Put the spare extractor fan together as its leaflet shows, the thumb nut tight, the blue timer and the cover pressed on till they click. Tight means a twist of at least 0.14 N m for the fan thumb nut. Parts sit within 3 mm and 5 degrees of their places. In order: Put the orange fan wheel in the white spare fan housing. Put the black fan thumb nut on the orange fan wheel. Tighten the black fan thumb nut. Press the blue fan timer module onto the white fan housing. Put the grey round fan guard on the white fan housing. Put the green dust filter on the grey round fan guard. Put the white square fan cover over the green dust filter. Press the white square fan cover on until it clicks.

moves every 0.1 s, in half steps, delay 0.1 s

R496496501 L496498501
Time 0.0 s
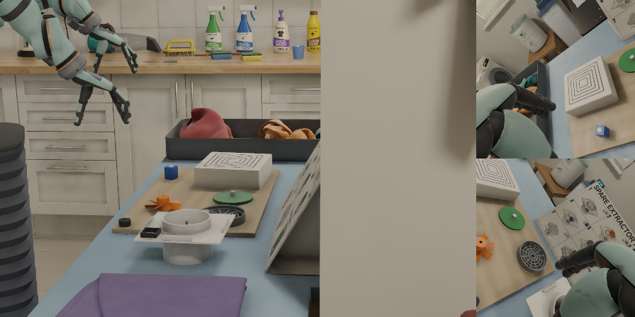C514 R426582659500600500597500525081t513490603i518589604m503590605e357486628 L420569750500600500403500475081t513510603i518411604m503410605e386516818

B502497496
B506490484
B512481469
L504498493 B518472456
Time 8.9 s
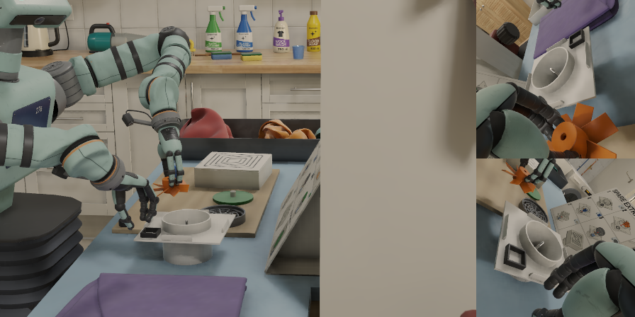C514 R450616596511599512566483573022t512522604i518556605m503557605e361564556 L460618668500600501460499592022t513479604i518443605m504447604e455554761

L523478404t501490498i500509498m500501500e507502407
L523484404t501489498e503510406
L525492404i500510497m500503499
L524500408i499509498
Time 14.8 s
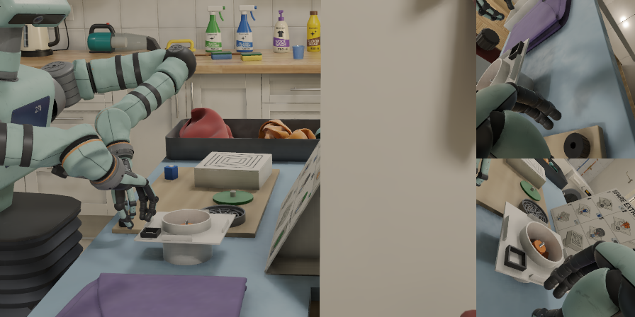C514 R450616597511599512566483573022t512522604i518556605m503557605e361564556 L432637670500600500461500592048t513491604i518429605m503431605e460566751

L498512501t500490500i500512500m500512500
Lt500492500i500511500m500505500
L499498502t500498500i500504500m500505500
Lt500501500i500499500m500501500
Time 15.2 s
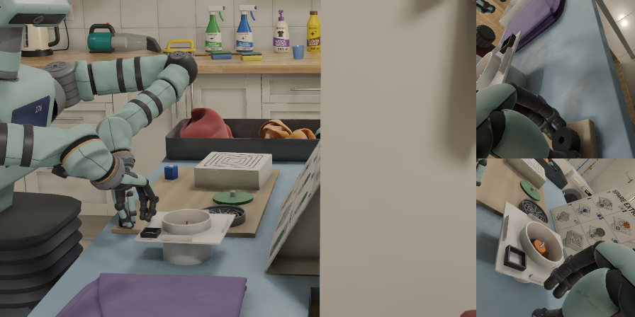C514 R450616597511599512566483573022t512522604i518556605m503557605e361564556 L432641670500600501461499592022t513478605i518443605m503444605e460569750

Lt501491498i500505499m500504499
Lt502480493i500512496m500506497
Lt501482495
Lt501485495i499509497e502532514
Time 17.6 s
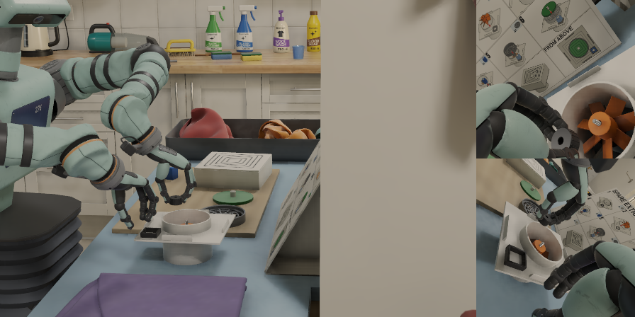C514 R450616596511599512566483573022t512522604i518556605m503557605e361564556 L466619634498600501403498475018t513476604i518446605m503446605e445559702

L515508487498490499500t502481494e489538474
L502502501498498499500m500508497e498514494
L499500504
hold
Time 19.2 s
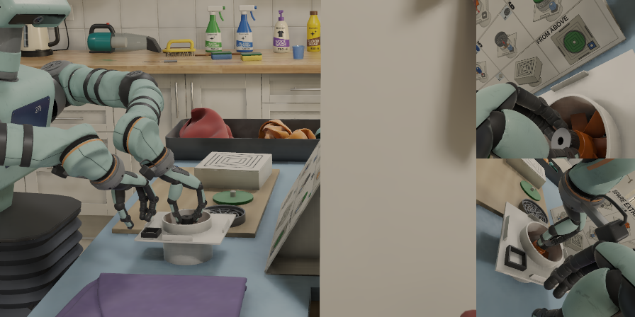C514 R450616596511599512566483573022t512522604i518556605m503557605e361564556 L470627629497600504407498465018t514477604i518446605m503446605e441573693

hold
hold
Re503516497 Lt501478492i500513496m500508497
Re501522496 Lt502475491i500514495m500509496
Re503532495 Li500515495
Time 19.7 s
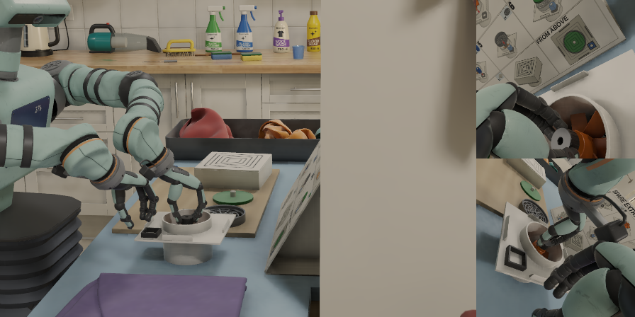C514 R450616596511599512566483573022t512522604i518556605m503557605e361565556 L470627629497600504407498465018t513476604i518446605m503446605e441573693

Re500540494
Re505544495 Lt501477491i499514495
Re503554495 Lt501478492i498513496m501508497
Re505562496 Lt501479493i498512496
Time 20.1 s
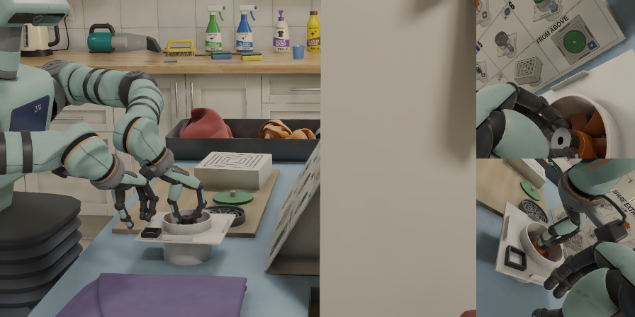C514 R450616597511599512566483573022t512522604i518556605m503557605e361572555 L470627629497600504407498464017t514476604i519446605m503446605e441573693

Re506548498 Lt500481493i499511496m501507497
Lt500481494i499511497
Lt500482494
Lt501480493
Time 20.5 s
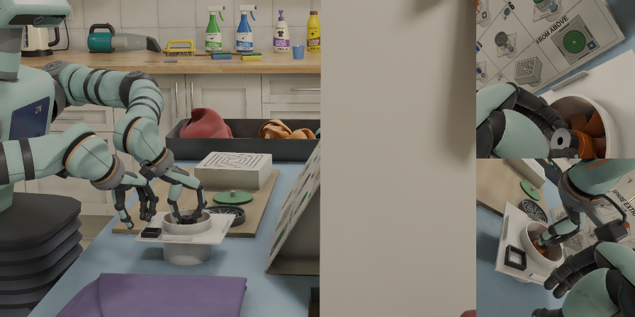C514 R450616596511599512566483573022t512522604i518556605m503557605e361580554 L470627629497600504407498465018t513477604i518446605m503446605e441573693

hold
R501496502502498499500
R518502505505492496500
R540512510510484493500
R553516512516478491500
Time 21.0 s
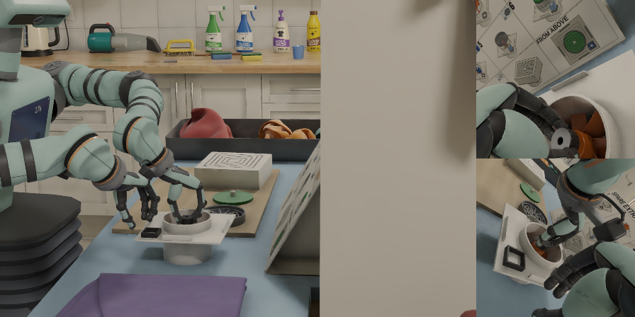C514 R451616597512598515564481575022t512522604i518556605m503557605e363583554 L470627629497600504407498465018t513476604i517446605m503446605e441573693

R560518514518474489500
R564520515518474489500
R564520515518474489500
R562520514518474489500
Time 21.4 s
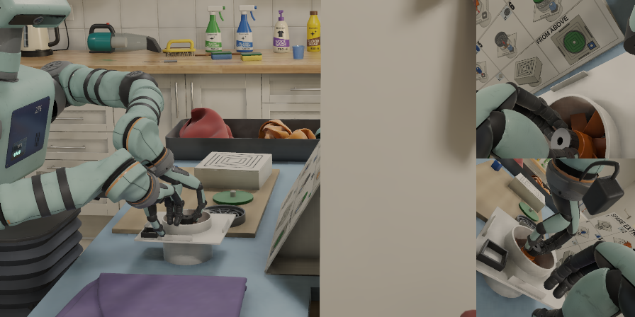C514 R465621600514594530547467582022t512522604i518556605m503557605e379599559 L470627629497600504407498465018t513476604i517446605m503446605e441573693

R560520514517476487500
R551518519514482490500
R537516521509488493500 L497500503500502500500
R520516521503494497500e534522534 L497498505495520497500
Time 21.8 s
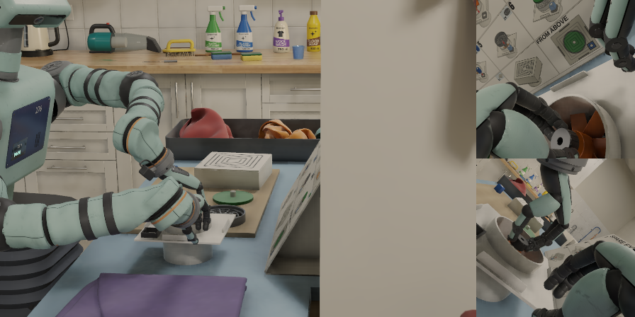C514 R478626603514588546528452583022t512522604i518556605m503557605e396607569 L470627629497600504406498465018t513476604i517446605m503446605e441573693

R508516523e518524526 L497496505490544494500
R502510516 L500496506491574496500t500481493
L500496506496598499500
R499496502499500498500 L499496504498610501500e548532588
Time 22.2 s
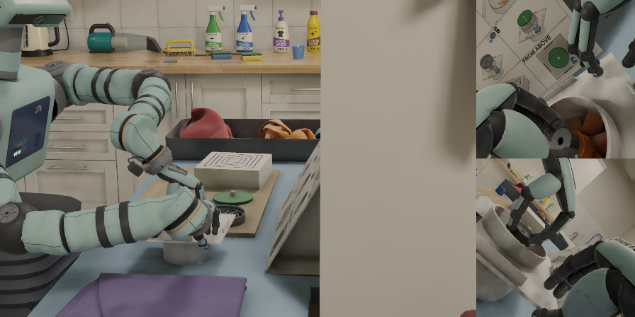C514 R481629607514587548525450583022t512522604i518556605m503557605e400610574 L470627629500600500400500497018t513476604i517446605m503446605e448573704

L501496502500612500500
L501496502500612500500
L499496502498612501500
L497496503498612501500
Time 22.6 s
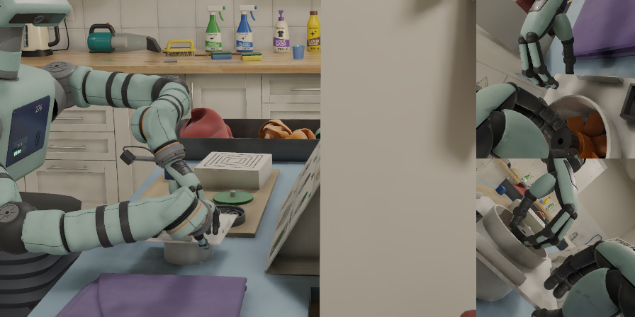C514 R481629607515587547525450583022t512522604i518556605m503557605e400610574 L470627629500600501438499579018t513476604i517446605m503446605e457583723

L496496501498612501500t500480493i500512495
L494498502498612501500
L493498504499610502500
L495498504499602502500t502477492i499513496m501509497
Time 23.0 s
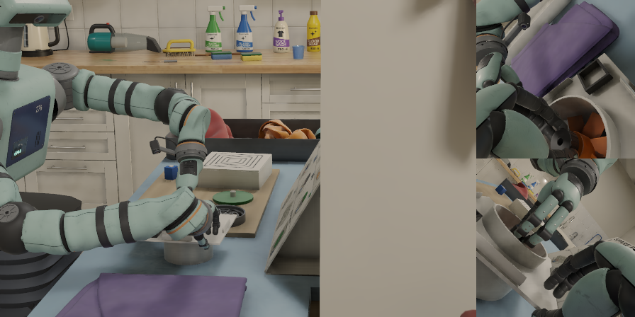C514 R481629607515587547525450583022t512522604i518556605m503557605e400610574 L470627629500600501508499600018t512477604i518446604m503446605e456588723

L501498502498590501500t503474490i499515495m501510496
L503498503498574501500
L499498504500540500500t501475490
Rt501501500 L497498505502512499500t501476491
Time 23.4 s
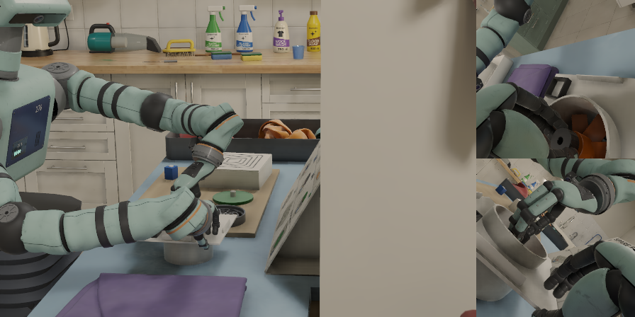C514 R481629607515587547525450583023t512521604i518556605m503557605e400610574 L470627629499600500571501570017t513476604i517446605m503446605e448586703

L497498505t501478492i500513495m500509497
Lt501479493i500513496
Rt501502500 Lt500486496i499508497m500506498
L495498505500498500500t500497499i499502499m501501499
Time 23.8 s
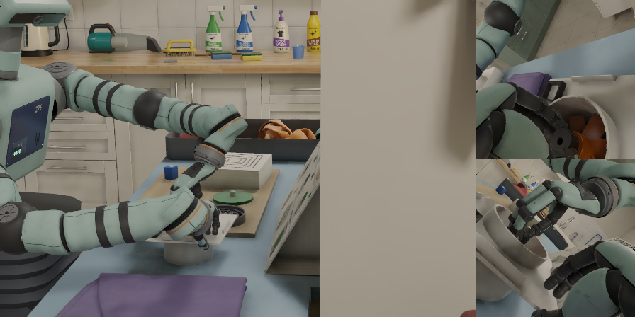C514 R481629607515587547525450583023t512521604i518556605m503557605e400610574 L470627630499600500573500569018t513476604i518446605m503446605e447585702

L495498505500490500500t500501500i499499500m501499500
L495498504500472500500t500501500i500498500m500498500
L493498504499448498500t501501500i500498500m500498500
L493496504499418498500t501501500i500497500m500497500
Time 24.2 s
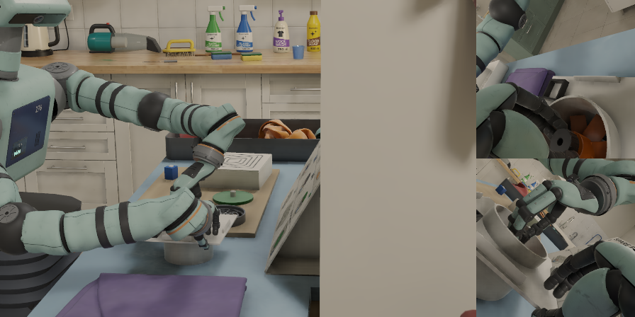C514 R481629607515587547525450583022t513522604i518556605m503557605e400610574 L470627629499600501565500576022t512479604i518445605m504445605e450587707

L497494503498398501500t501502500m500497500
L501494502498390501500
Rt501502500 L502494501498390501500i500499500
L502494499498390501500i500499500m500499500
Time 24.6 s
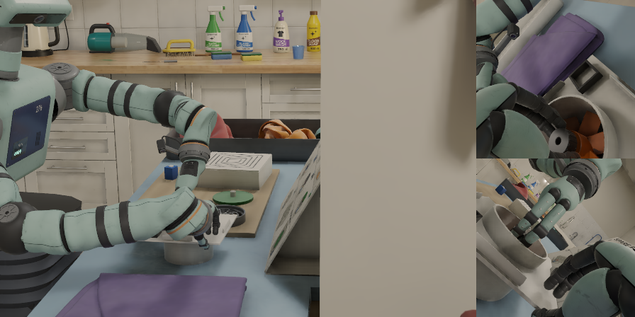C514 R481629607515587547525450583022t513522604i518556605m503557605e400610574 L470627630500600502489498599027t513481604i518442605m503441605e457585725

L501494502498390501500
L499494502498388499500
L497494503499388498500i500499500
L496494501499390498500
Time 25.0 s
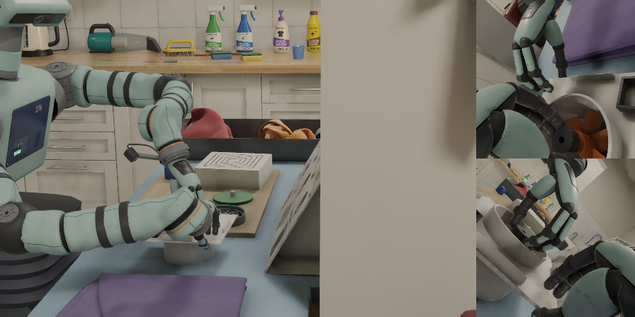C514 R481629607515587547525450583022t513522605i518556605m503557605e400610574 L470627629499600500425499566028t513481604i518441605m503440605e456578720

L496496501501388498500e451466406
Rt501501500 L497498503502388499500
L499498502502404499500
L497496503502446499500
